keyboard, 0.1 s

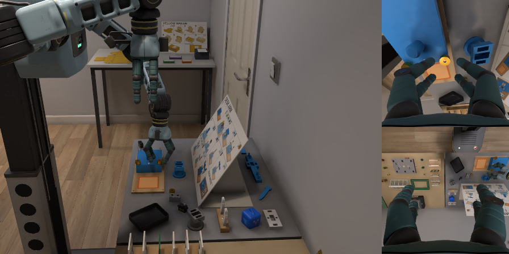R -102 280 803, 0 100 0, -7 0 100, 112, tips 19 -66 131, 19 66 131, -19 66 131, -19 -66 131. L -110 693 1170, -3 98 -17, 99 0 -17, 38, tips 19 28 131, 19 -27 131, -19 -27 131, -19 27 131. Base. Camera 1572, 1 43 90, 100 -2 0

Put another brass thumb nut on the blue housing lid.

L> d11 r12 w19 q7 z5
